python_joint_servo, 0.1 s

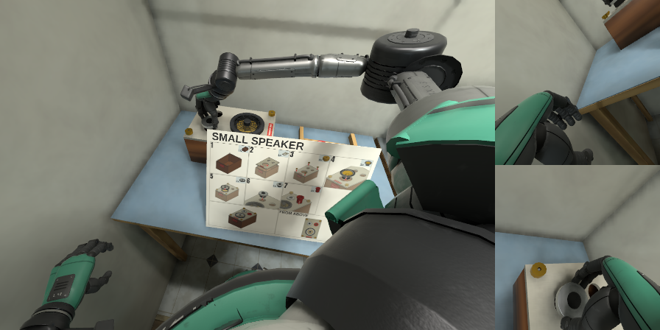R joints 94 57 -102 98 60 -51 49, 579 -252 171, 0 -1 -100, 100 8 0, 49, tips 15 13 125, 24 77 126, 6 77 125, -10 43 56, -22 42 50. L joints -31 35 -8 128 14 -23 10, 370 167 39, 39 -15 -91, -84 35 -41, 46, tips 15 -17 124, 21 -77 125, 4 -77 125, -13 -77 121, -27 -79 109. Torso joints 300. Base. Head -35 48. Camera 96 -56 571, 49 -38 -78, -57 -82 3
right.servo_j([1.644, 1.000, -1.785, 1.708, 1.051, -0.887, 0.850])
right.gripper.move(0.049)
right.move_thumb(0.015, 0.013, 0.125)
right.move_index(0.024, 0.077, 0.126)
right.move_middle(0.006, 0.077, 0.125)
right.move_ring(-0.010, 0.043, 0.056)
right.move_little(-0.022, 0.042, 0.050)
left.servo_j([-0.543, 0.611, -0.136, 2.227, 0.241, -0.407, 0.177])
left.gripper.move(0.046)
left.move_thumb(0.015, -0.017, 0.124)
left.move_index(0.021, -0.077, 0.125)
left.move_middle(0.004, -0.077, 0.125)
left.move_ring(-0.013, -0.077, 0.121)
left.move_little(-0.027, -0.079, 0.109)
torso.move(0.300)
base.move(0.000, 0.000, 0.000)
head.move(-0.611, 0.839)

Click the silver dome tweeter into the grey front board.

right.servo_j([1.637, 0.995, -1.786, 1.701, 1.046, -0.881, 0.852])
right.gripper.move(0.034)
right.move_thumb(0.018, 0.046, 0.117)
right.move_index(0.022, 0.060, 0.122)
right.move_middle(0.006, 0.060, 0.120)
right.move_ring(-0.010, 0.042, 0.056)
right.move_little(-0.021, 0.041, 0.051)
left.move_index(0.021, -0.078, 0.126)
left.move_middle(0.004, -0.078, 0.125)
left.move_little(-0.028, -0.079, 0.109)
